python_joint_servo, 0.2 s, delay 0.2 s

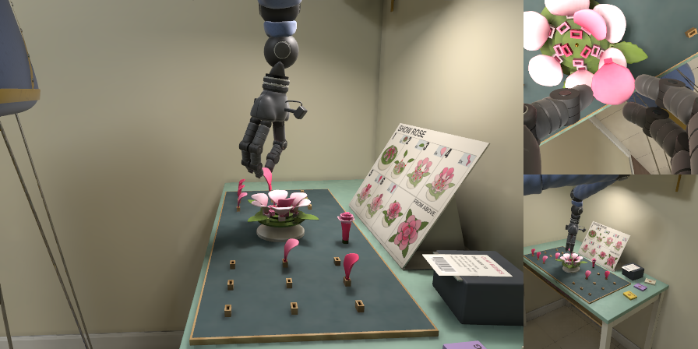R joints 102 30 -123 107 -59 12 -53, 683 -124 995, -15 9 -98, -79 -60 7, 34, tips 0 -29 176, 15 33 178, -15 24 177. Torso joints 865. Base. Camera 436 -926 1174, 28 93 -23, 96 -29 -2
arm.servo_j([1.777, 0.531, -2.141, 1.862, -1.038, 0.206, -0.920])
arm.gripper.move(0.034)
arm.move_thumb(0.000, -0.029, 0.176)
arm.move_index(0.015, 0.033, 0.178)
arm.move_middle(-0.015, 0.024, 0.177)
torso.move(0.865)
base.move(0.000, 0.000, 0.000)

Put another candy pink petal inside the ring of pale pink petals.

arm.servo_j([1.823, 0.420, -2.211, 1.835, -1.085, 0.239, -1.636])
arm.gripper.move(0.020)
arm.move_thumb(0.000, -0.022, 0.175)
arm.move_index(0.015, 0.022, 0.176)
